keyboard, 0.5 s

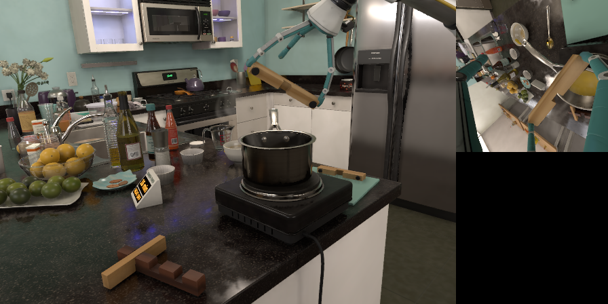R 134 54 853, -53 75 39, -10 40 -91, 175, tips 0 -108 192, 100 55 189, -100 55 190. Base. Camera 371, -2 28 96, 100 5 0

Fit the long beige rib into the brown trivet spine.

> a94 s69 i12 q9 j2 index -2 1 1 middle 2 2 0
